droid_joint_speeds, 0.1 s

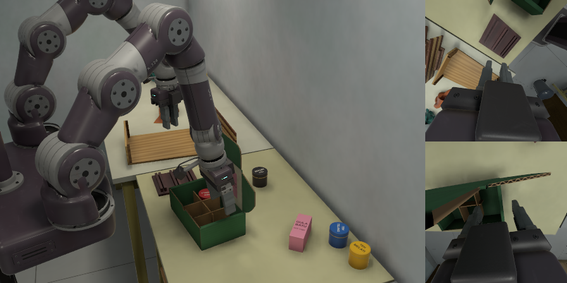R joints -11 40 6 121 -38 3 51, 425 -125 127, 17 0 -99, -4 -100 -1, 68. L joints 5 23 24 95 1 38 -85, 452 223 210, -1 -1 -100, -98 -19 1, 21. Torso joints 778. Base. Camera -67 -955 821, 44 77 -47, 86 -51 -4

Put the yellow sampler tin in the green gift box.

[0.56, 0.62, -1.15, 0.57, 0.78, -0.09, -1.41, 0.28, 0.00, -0.01, 0.00, 0.01, 0.00, 0.00, 0.00, 0.78, 0.000, 0.000, 0.000, 0.00]
